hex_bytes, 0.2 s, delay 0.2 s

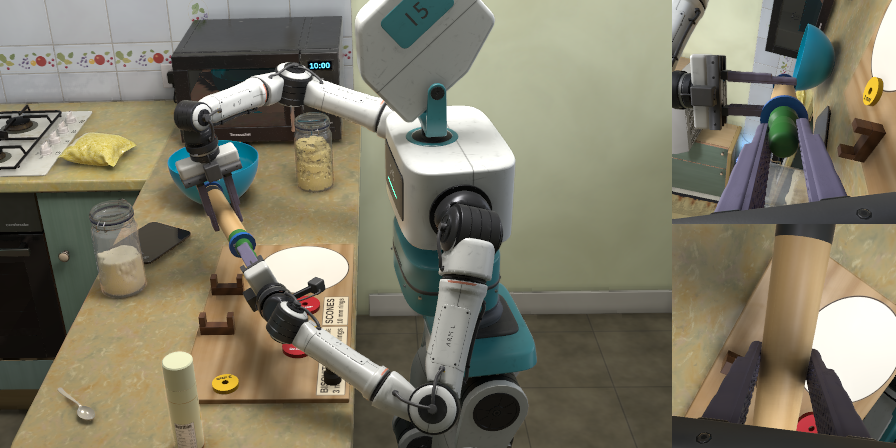R -276 920 1752, 17 98 7, 92 -18 35, 43. L -213 912 1578, -35 0 94, 36 92 14, 27. Base. Camera 1074, -2 47 88, 100 4 0

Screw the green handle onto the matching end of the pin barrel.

800800800800800800BD48007F87F57F57FF903FFF800800800
